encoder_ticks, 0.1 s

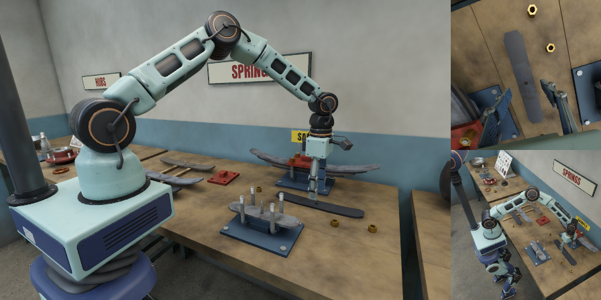R joints 16 55 -28 80 30 52 -140, 519 -324 62, 0 0 -100, -100 5 0, 75. Torso joints 379. Base. Camera -233 -484 431, 79 54 -29, 55 -83 -6
2231,2679,1726,2956,2385,2644,460,75,379,0,0,2048

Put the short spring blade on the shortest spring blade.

2239,2697,1737,2954,2389,2626,456,63,379,0,0,2048
